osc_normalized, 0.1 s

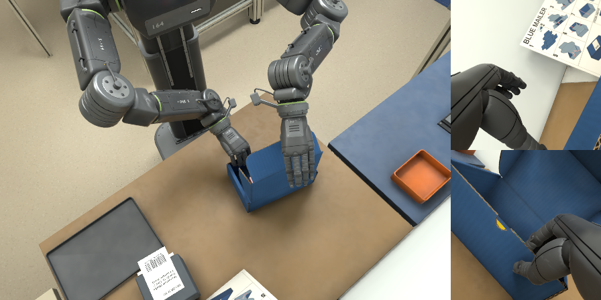R 498 6 55, 33 8 -94, 92 20 34, 0, tips 13 32 104, 18 43 105, 3 41 104, -10 38 102, -23 40 91. L 655 42 261, 33 -1 -94, -83 47 -30, 81, tips 12 15 101, 17 -86 105, 3 -85 105, -10 -86 102, -24 -86 87. Base. Camera 891 -197 938, -45 17 -88, 45 89 -6

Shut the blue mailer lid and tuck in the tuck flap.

[0.000, 0.000, 0.000, 0.000, 0.000, 0.000, 1.00, 0.000, 0.000, 0.000, 0.000, 0.000, 0.000, 0.000, 0.000, 0.000, 0.000, 0.000, 0.000, 0.000, 0.000, 0.000, -0.054, 0.006, -0.039, 0.004, 0.009, -0.001, -0.94, 0.000, -0.024, -0.001, 0.000, -0.001, -0.007, 0.000, 0.000, 0.000, 0.000, 0.000, 0.000, 0.000, 0.000, 0.000, 0.000, 0.000, 0.000]
